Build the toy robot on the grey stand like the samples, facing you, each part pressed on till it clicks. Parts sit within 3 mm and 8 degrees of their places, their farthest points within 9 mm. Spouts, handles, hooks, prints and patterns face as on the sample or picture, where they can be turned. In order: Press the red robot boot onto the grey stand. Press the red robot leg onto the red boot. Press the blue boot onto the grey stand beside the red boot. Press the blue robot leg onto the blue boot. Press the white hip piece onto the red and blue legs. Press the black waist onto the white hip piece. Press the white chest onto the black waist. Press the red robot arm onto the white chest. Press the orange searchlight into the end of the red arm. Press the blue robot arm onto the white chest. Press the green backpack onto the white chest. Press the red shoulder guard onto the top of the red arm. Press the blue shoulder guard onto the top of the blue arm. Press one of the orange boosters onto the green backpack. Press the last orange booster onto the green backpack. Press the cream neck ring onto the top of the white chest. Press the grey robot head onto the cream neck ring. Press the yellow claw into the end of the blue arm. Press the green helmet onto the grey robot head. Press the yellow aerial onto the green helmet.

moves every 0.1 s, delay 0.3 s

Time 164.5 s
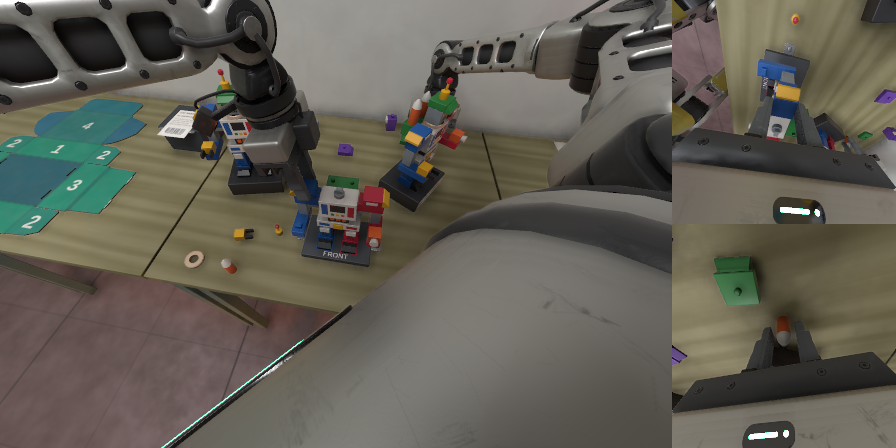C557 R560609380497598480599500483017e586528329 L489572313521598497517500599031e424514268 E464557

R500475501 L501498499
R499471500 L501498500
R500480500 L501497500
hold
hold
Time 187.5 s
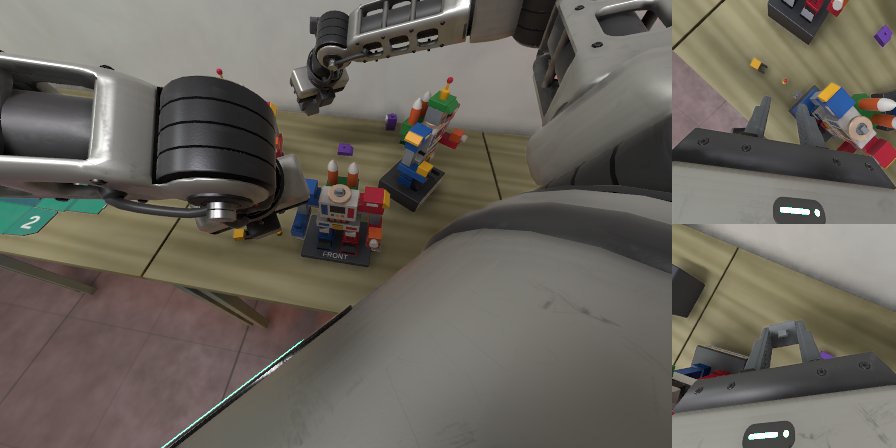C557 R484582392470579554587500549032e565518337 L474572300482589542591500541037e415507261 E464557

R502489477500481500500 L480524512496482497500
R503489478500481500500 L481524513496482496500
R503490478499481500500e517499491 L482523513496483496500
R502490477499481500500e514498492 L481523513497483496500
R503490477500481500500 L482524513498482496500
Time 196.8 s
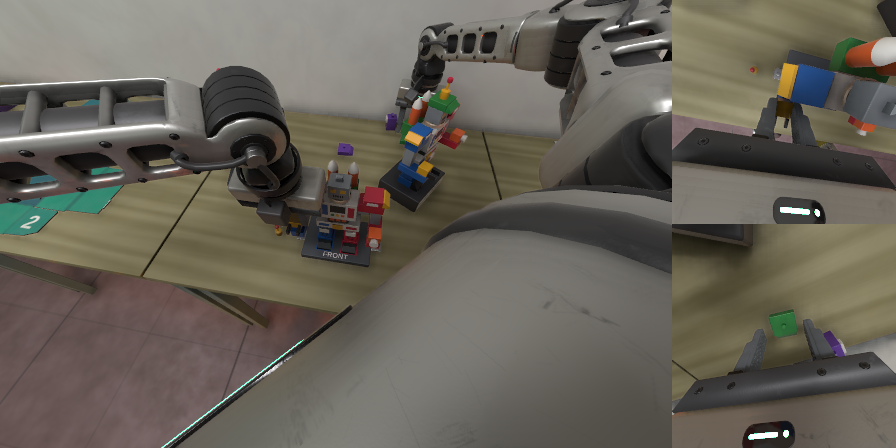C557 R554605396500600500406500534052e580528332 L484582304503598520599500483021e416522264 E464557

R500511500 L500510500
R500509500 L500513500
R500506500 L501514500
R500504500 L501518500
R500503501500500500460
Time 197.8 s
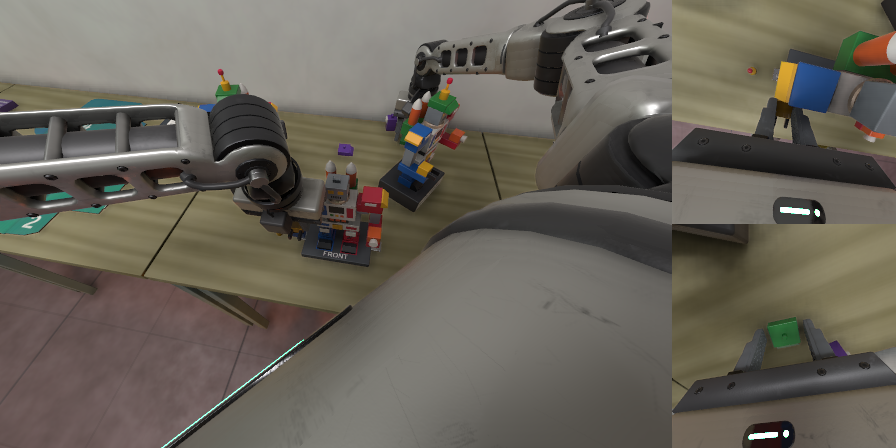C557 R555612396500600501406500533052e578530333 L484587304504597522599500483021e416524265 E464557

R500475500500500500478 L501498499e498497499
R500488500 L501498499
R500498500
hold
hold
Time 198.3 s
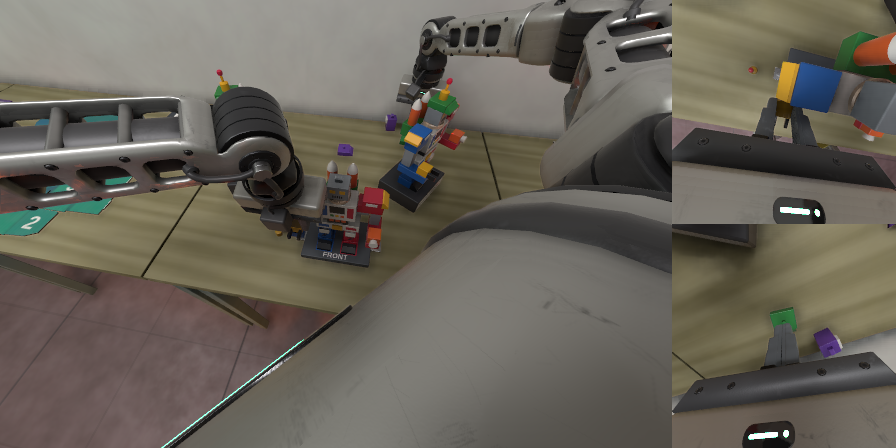C557 R555602396500600500406500533000e580526332 L484586304503598520598501483021e417523265 E464557

L501498500500500499510
L501498500500500499508
hold
L499501500
R500501500500500500540 L499496500500501500500
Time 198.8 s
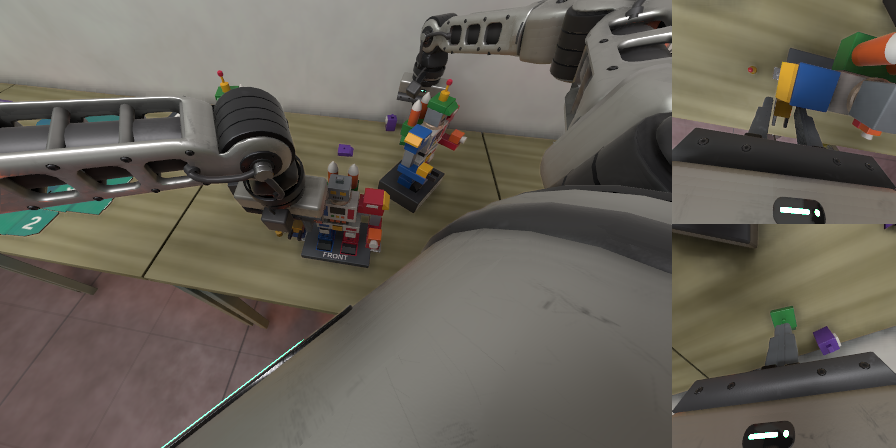C557 R555601396500600500406500533000e580526332 L485586304503598520598501483031e417523265 E464557

R500503500500500500540 L500488500
R500506500500500500540 L495483500500505500500
R500510500500500500522 L487484500500511500500
R500514500 L479490500500516500500
R500518500 L474498501500517500500
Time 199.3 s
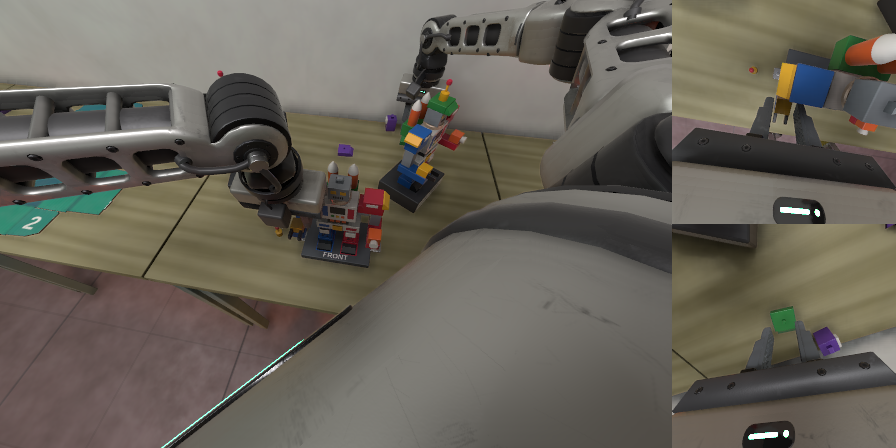C557 R554602396500600500406500533040e580526332 L484583304504598520598500481029e417522264 E464557

R500518500 L475504507500517500500
R500514500 L479507515500517500500
R500510500 L486511520500518500500
R500506500 L492516521500518500500
R500503500500500500460 L496521518500518500500
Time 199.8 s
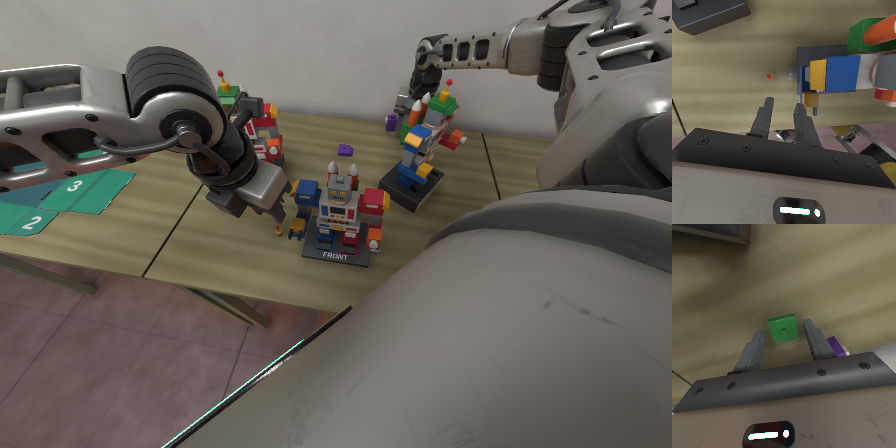C557 R554610396500600500406500533053e578529333 L473580306510598518588500453029e407521258 E464557

R500501500500500500460 L498525512500517500500
R500500500500500500460 L499528507500517500500
R500500500500500500490 L500530504500517500500
R499494499500502500490 L500528502500517500500
R497485498500506500490 L500523501501516500500
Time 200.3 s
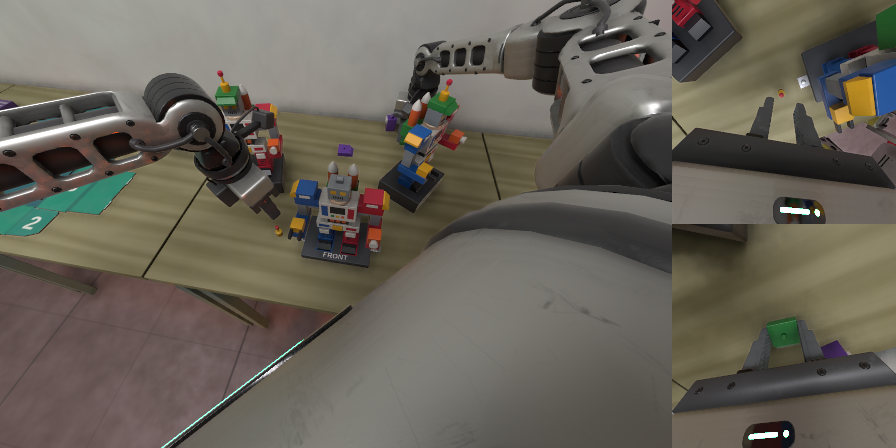C557 R555613396500600500406500533037e577530333 L469591315515598514569499427029e408528258 E464557

R491475492500511500500 L500516499501516500500
R481469484500516500500 L501507499500517500500
R473467478500519500500 L501501499500513500500
R470468475500519500500 L500499500500506500500
R468470474499519500500
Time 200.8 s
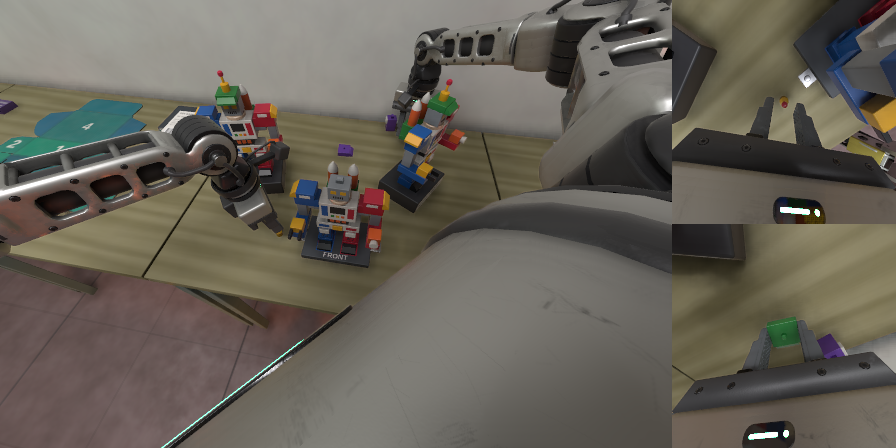C557 R552605393500600500410500544037e579527332 L469603316519598509543500410029e410536259 E464557

R468471474499520500500
R468471473499520500500 L500500500
R469472471500520501500
R470473469500519501500
R471474468499519500500
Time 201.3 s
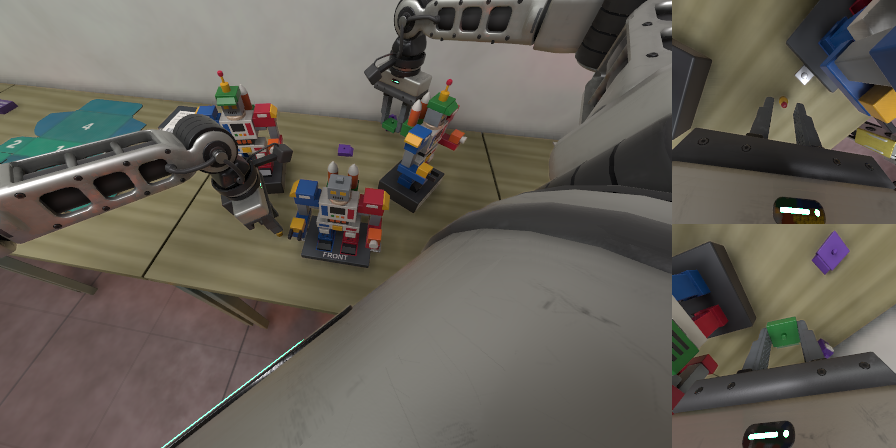C557 R535588380501600500432500573037e585522329 L469603316520598507535499406029e410537259 E464557

R473475466499520500500
R475476463499520500500e495488501
R477478460499520500500
R479480458500520500500
R481482457500520500500
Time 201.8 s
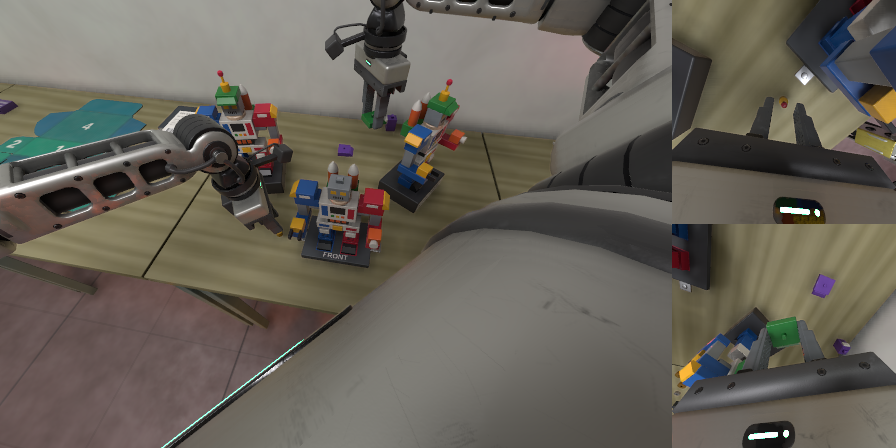C557 R520574362500600500462500593037e584518329 L469603315520598507535500406029e410537259 E464557

R484484455499519501500
R485485454499519501500
R488487453499520500500
R489488453499520500500e489483501
R490490453499520500500e487481501
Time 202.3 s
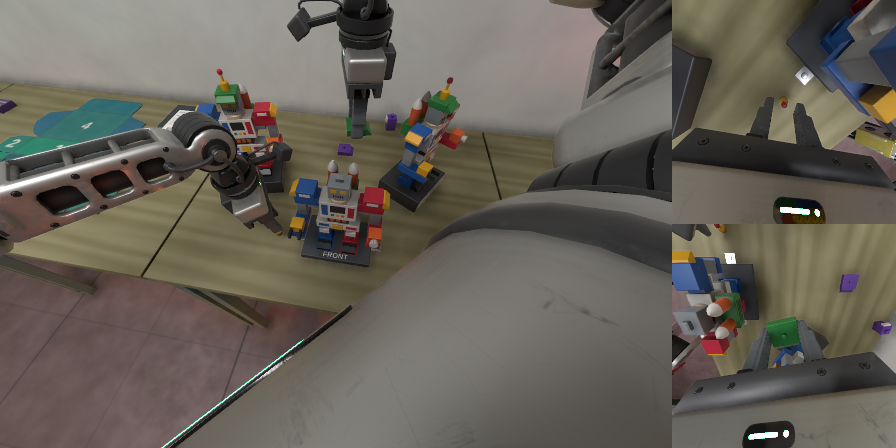C557 R509563339500600501497499600037e581512329 L469602316520598507535500406029e410536259 E464557

R491492460499520500500e486485502
R493496470499520500500
R496499482499523500500
R498500493500530500500
R499500499500536500500
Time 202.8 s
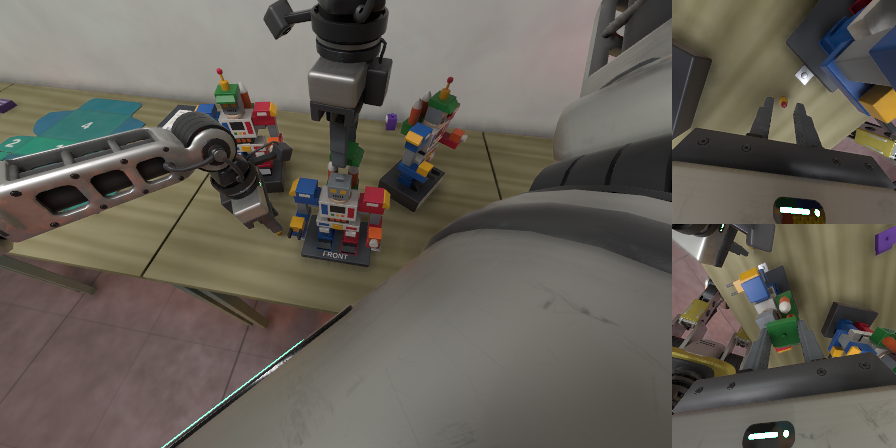C557 R504557317500600500530500595037e575504330 L469602316520598507535500406029e410536260 E464557

R500500501500537500500
R500500501500537500500e502494498
R500500500500537500500
R500500500500537500500
R500500500500537500500
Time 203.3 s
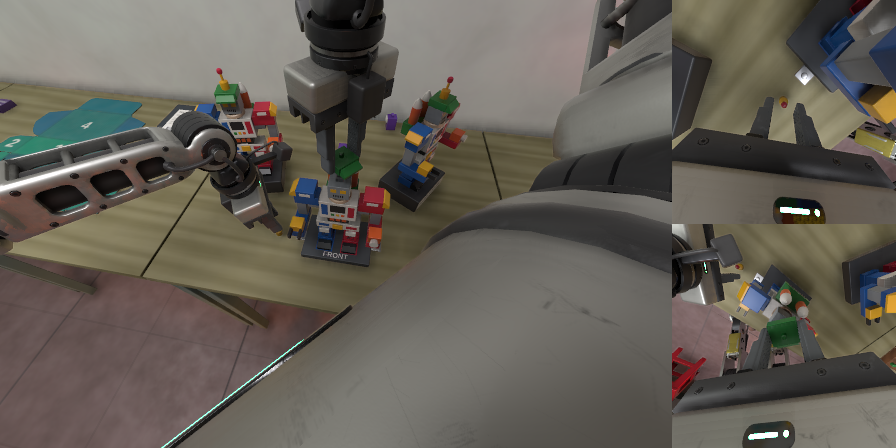C557 R503557312500600500581500559037e573502330 L469602316520598507535500406029e410536259 E464557

R499501498500533500500
R499502495500526500500e498494498
R499504494500518500500e498494498
R499507496500511500500
R500507499500506500500
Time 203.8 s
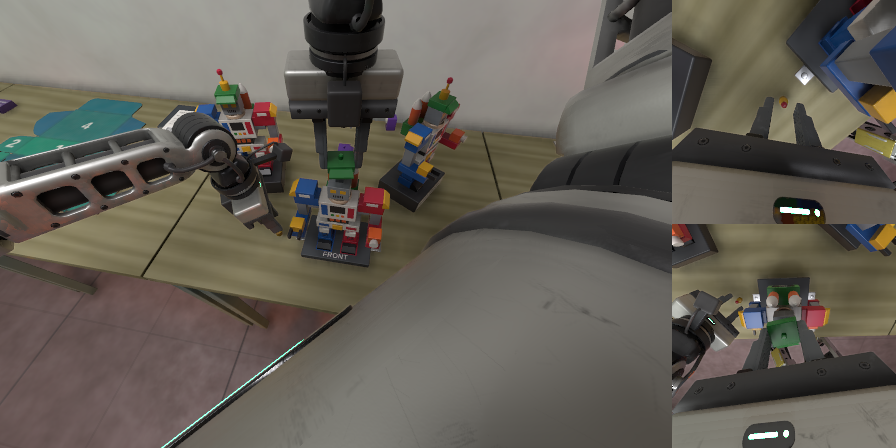C557 R503558312500600500600500498037e573500330 L469602315520598507535500406029e410536259 E464557

hold
hold
hold
R500502500 L500506500
R500504501 L500513499
R500507501 L501516499
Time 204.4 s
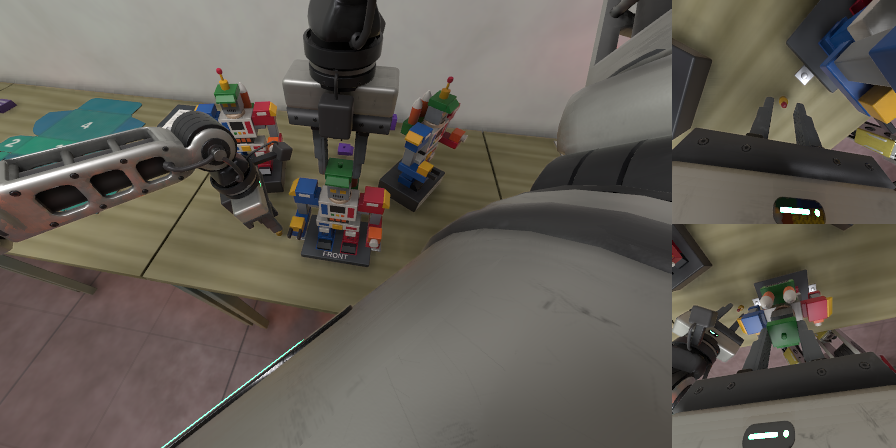C557 R503560310500600500599500483037e572498329 L469602316520598507535500406029e410536259 E464557

R500509500 L501516500
R500511500 L500514500
R500512500 L500510500
R500514500 L500506500
R500517500 L500504501500501500471
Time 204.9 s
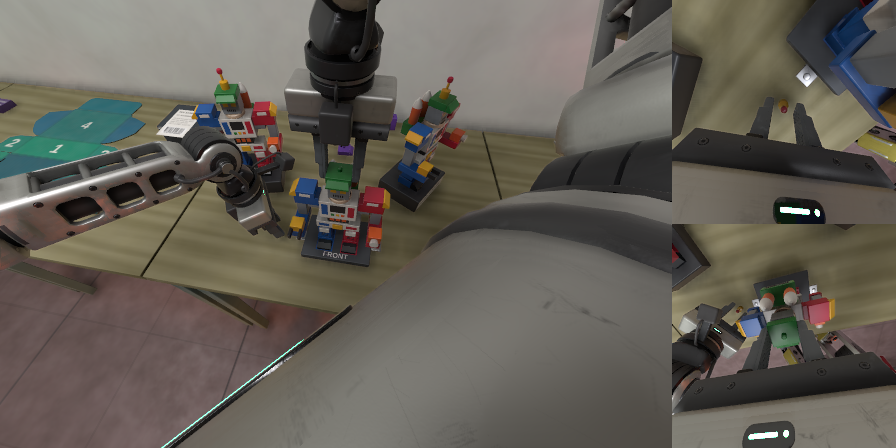C557 R503563310500600500599500483037e572499330 L470608315520598507535499406029e411539259 E464557

R500514501
R500510501 L500501501500500500500
R500505501
R500500500 L500500501
R500498500 L499494501
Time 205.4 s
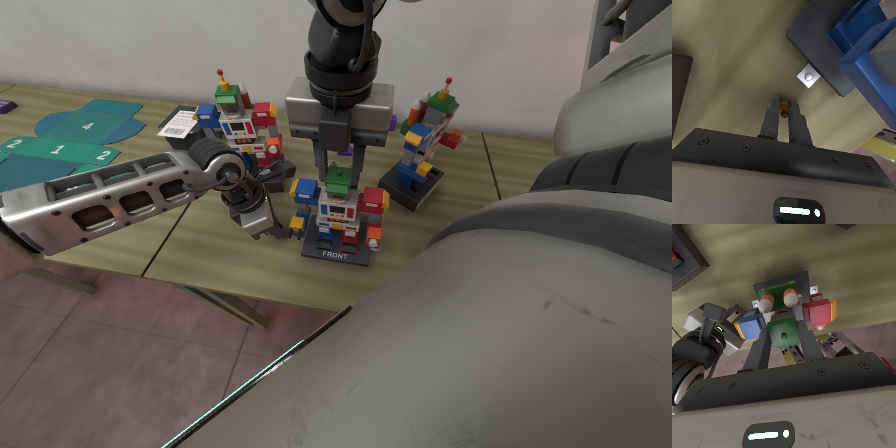C557 R502564311500600501599500483037e571500331 L470611316520598507534500406013e411541260 E464557

R500497500 L500485500
R500496500 L500474500
L500471500
L500481499
L500493499
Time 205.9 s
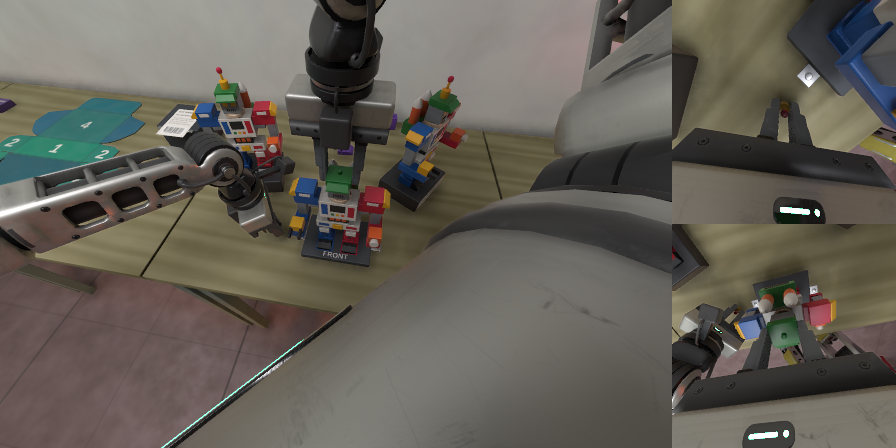C557 R503563310500600500599500483037e571500330 L470608315520598507534500406013e411539259 E464557

hold
hold
R500497500500499500510
R500497500500499500508
R501498499500500500500
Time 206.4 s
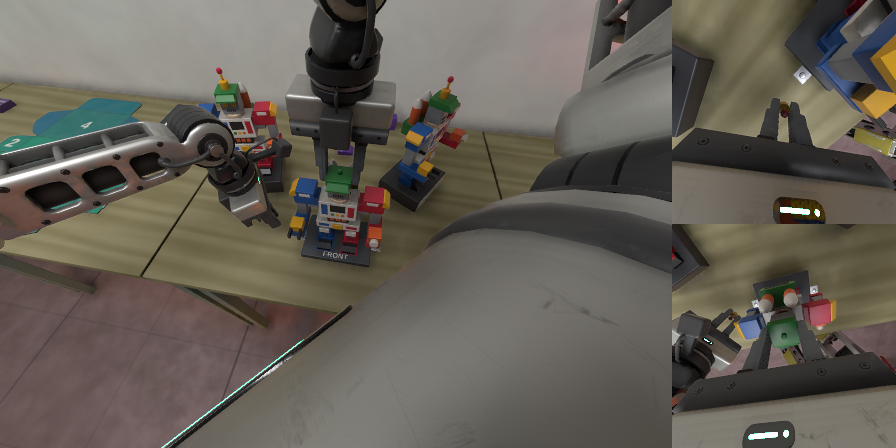C557 R503564310500600500599500483037e572500330 L470600315520598507534500406013e410535259 E464557

hold
R500499500
R500493500
R500485502500500500515 L500498500
R502482513 L501489500
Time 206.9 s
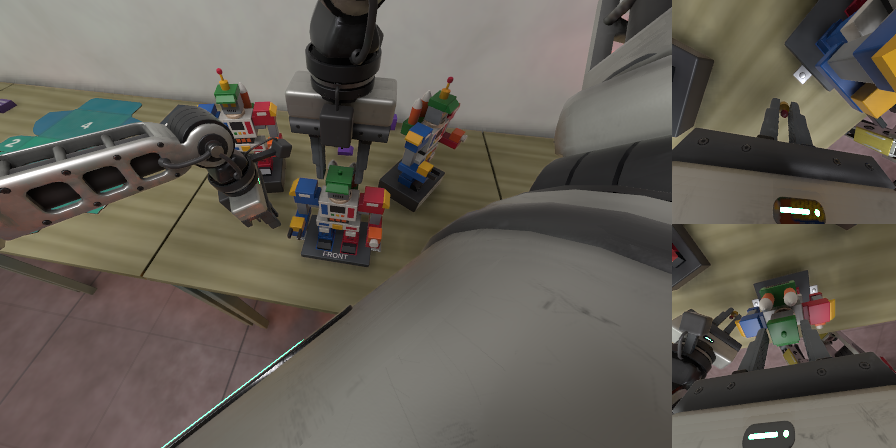C557 R503563310500600500599500484045e572500330 L470600315520598507534500406013e410535259 E464557

R504483526 L501478500
R506488535e512504496 L503464500
R506492540e510505497 L506453499
R507496542e508507499 L510448499
R507498542e505507500 L515450498
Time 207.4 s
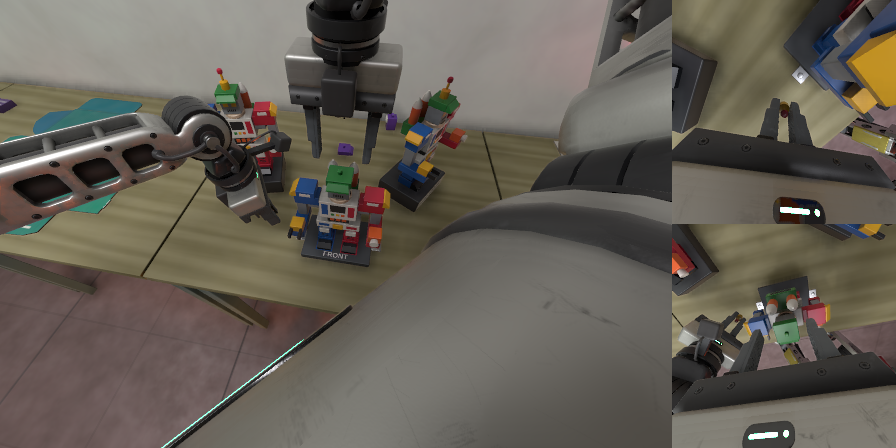C557 R504556316500600500599500483060e575500329 L470595315520598507534500406013e409533259 E464557

R507499542e503504500 L523453497
R507500540e501504501 L530458495
R505504531 L537465495
R503508520 L542473494
R501505510 L545479493
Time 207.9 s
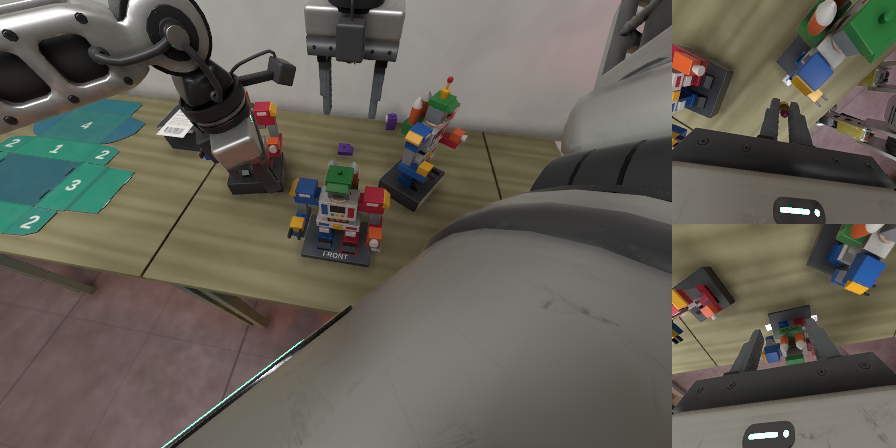C557 R507553338500600499599500484060e578503328 L477569314520598507534500406013e413519262 E464557

L542484494
L530495496
L516505498
L506506499
hold
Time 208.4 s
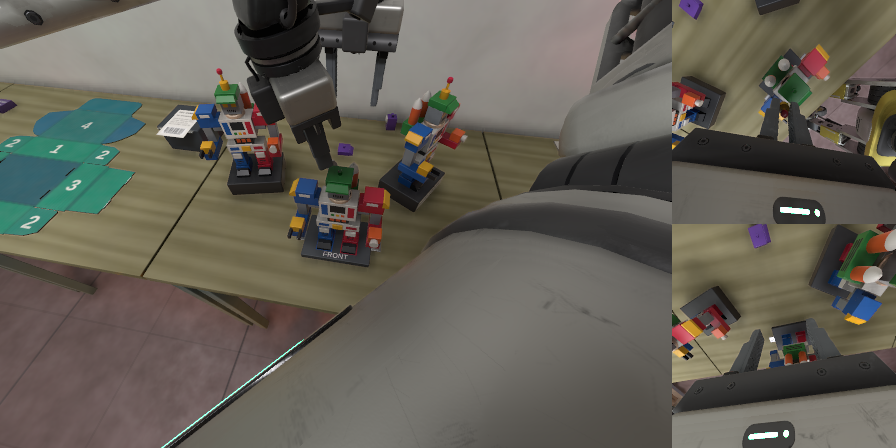C557 R509555348500600500599500484060e578504329 L499555311519598507534500406013e428510268 E464557

hold
hold
R500501500 L499502501
L499504500
L500507500
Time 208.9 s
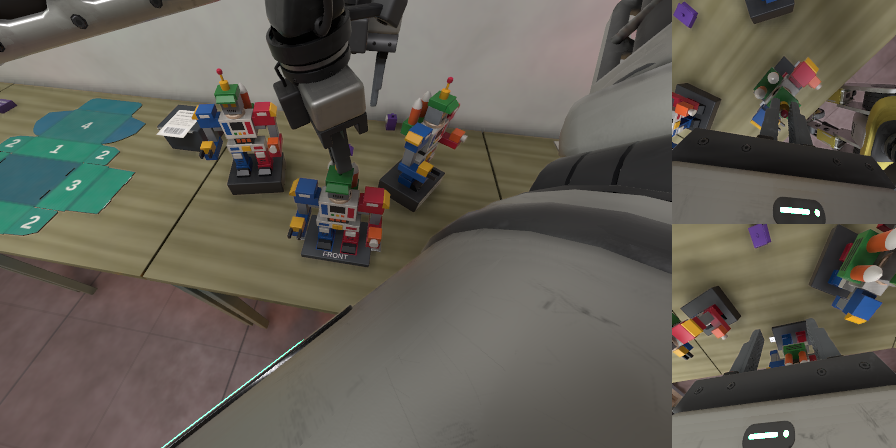C557 R509555348500600500599500484060e578504329 L503556310520598507534500406013e431510269 E464557

L500509500
L500511500
L500512500
R500500500 L499515500
L499519500
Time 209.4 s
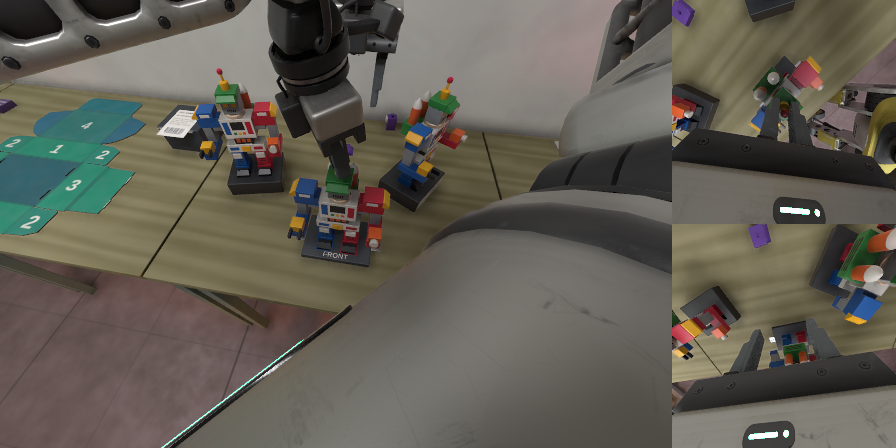C557 R509555348500600500599500484060e578505329 L503559310520598507534500406013e431512270 E464557

L499515500
L499511500
L499506500
L499501500
L499499500
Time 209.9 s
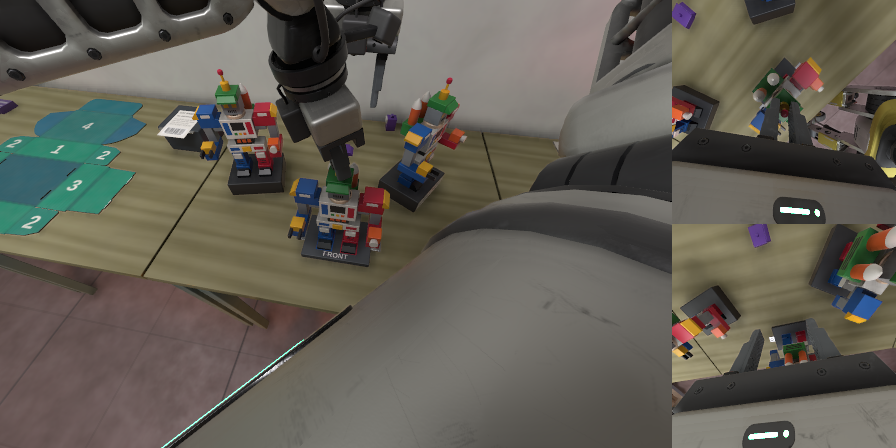C557 R509555348500600500599500484060e578505329 L503560311521597508534501406014e430513270 E464557

L500498500
hold
hold
hold
L500498500500500501510
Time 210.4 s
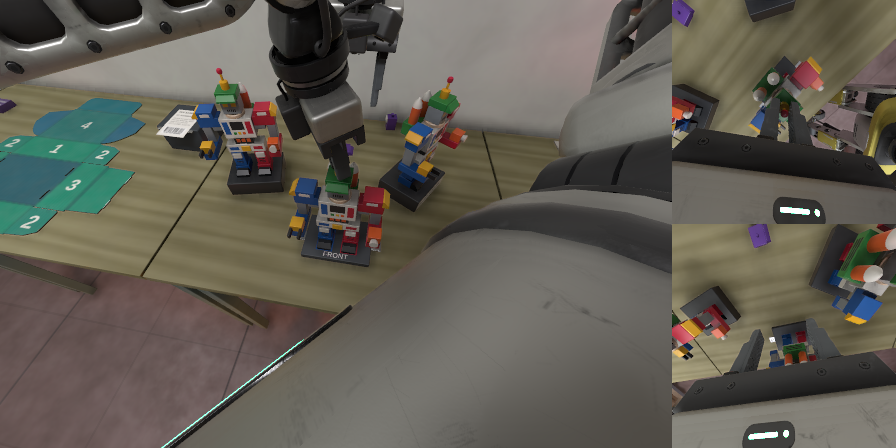C557 R509555348500600500599500484060e578505329 L503560310520598507534500406013e430512270 E464557

L500498500500500500509
L500498500500500500500
L499500499
L500496500
L500487500
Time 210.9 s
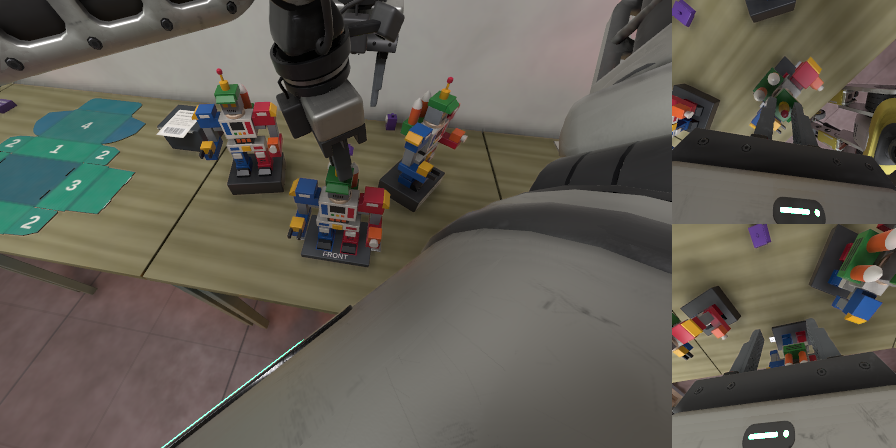C557 R509555348500600500599500484060e578505329 L503559311520598507534500406022e431512270 E464557

L497479497500500501500
L490475491499500504500
L482478484498500506537
L476485478497500507500
L472491474497500507500
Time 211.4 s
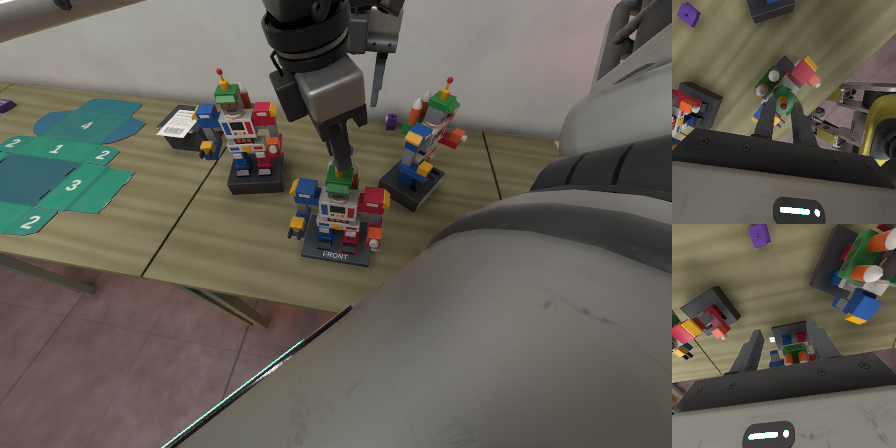C557 R509555348500600500599500484060e578505329 L502553309518598507534500406022e431509269 E464557

L471495473497500507500
L474499476497500507500
L480504482497500507500
L488506489498500505500
L495504496
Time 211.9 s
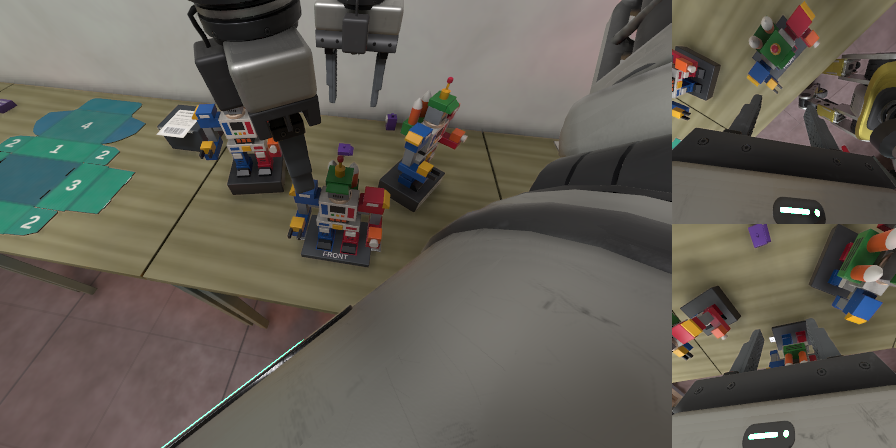C557 R509555348500600500599500484060e578505329 L488546297506600503534501406059e423502264 E464557

hold
L500500500
hold
hold
hold
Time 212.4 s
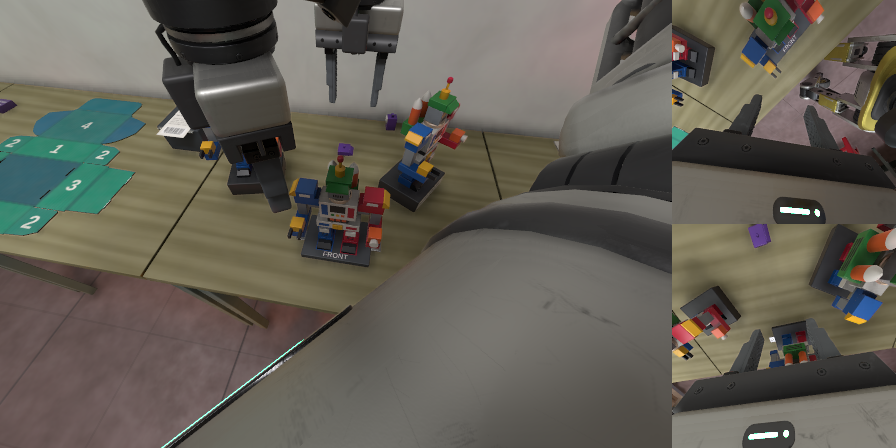C557 R509555348500600500599500484060e578505329 L484548293500600501534500406059e419502261 E464557

hold
hold
hold
hold
hold
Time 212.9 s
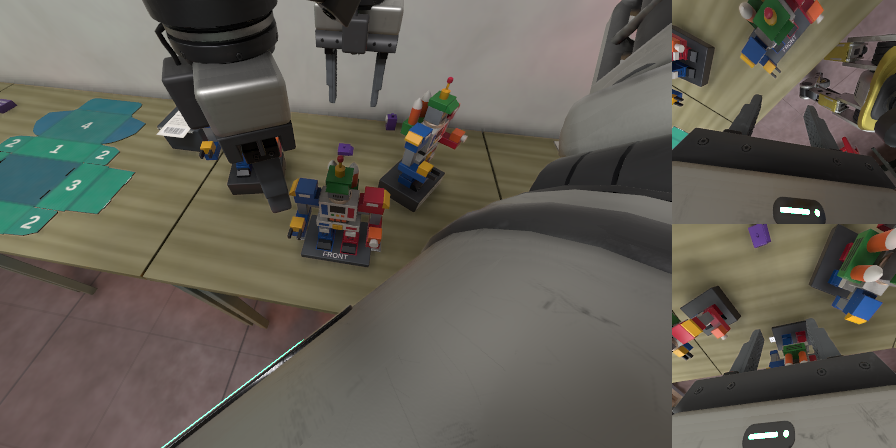C557 R509555348500600500599500484060e578505329 L484548293500600500534500406059e419502261 E464557

done
